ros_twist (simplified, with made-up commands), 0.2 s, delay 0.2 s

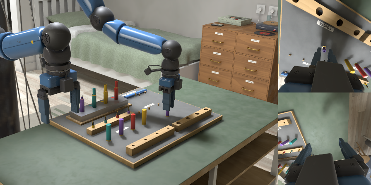R 611 -186 1015, 0 0 -100, 0 -100 0, 94. L 608 321 887, 0 0 -100, 26 -97 0, 26. Base. Camera 1453 -784 1474, -63 69 -36, 73 68 3

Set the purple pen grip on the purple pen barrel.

right_twist: {linear: {x: 0.000, y: 0.000, z: 0.000}, angular: {x: 0.00, y: 0.00, z: 0.00}}
right_gripper: {position: 0.094}
left_twist: {linear: {x: -0.005, y: -0.001, z: -0.073}, angular: {x: 0.00, y: 0.00, z: 0.00}}
left_gripper: {position: 0.026}
cmd_vel: {linear: {x: 0.000, y: 0.000}, angular: {z: 0.00}}
